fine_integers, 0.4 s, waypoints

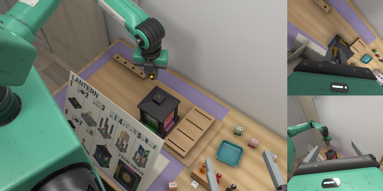R 394 -329 472, 47 88 -7, 88 -47 1, 110. L 482 107 227, 1 0 -100, 69 -72 1, 21. Camera 145 -396 1035, 28 47 -84, 82 -57 -5
39362,-32918,47230,-16220,-9847,-15220,11000,48245,10700,22720,29104,11709,134,2073

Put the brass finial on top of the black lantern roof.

39405,-33024,47181,-16219,-9855,-15226,11000,46408,4342,23267,25878,17680,21,46
